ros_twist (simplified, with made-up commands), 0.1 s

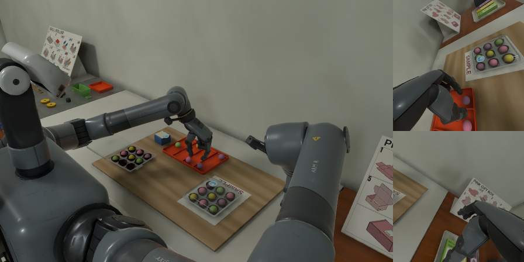R 482 -326 242, -1 0 -100, 99 -13 -1, 96, tips 17 -13 122, 29 106 123, 6 107 125, -18 107 121. L 623 159 74, -6 12 -99, -52 84 14, 17, tips 16 -23 124, 26 -70 125, 6 -44 75, -13 -40 67. Camera -87 -590 750, 60 63 -49, 72 -69 -1

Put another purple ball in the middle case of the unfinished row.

right_twist: {linear: {x: 0.000, y: 0.001, z: 0.000}, angular: {x: 0.00, y: 0.00, z: 0.00}}
right_gripper: {position: 0.096}
right_thumb: {thumb_x: 0.000, thumb_y: 0.000, thumb_z: 0.000}
right_index: {index_x: 0.000, index_y: 0.000, index_z: 0.000}
right_middle: {middle_x: 0.000, middle_y: 0.000, middle_z: 0.000}
right_ring: {ring_x: 0.000, ring_y: 0.000, ring_z: 0.000}
left_twist: {linear: {x: 0.025, y: -0.028, z: -0.021}, angular: {x: 0.03, y: -0.01, z: -0.18}}
left_gripper: {position: 0.017}
left_thumb: {thumb_x: 0.000, thumb_y: 0.000, thumb_z: 0.000}
left_index: {index_x: 0.000, index_y: 0.000, index_z: 0.000}
left_middle: {middle_x: 0.000, middle_y: 0.000, middle_z: 0.000}
left_ring: {ring_x: 0.000, ring_y: 0.000, ring_z: 0.000}
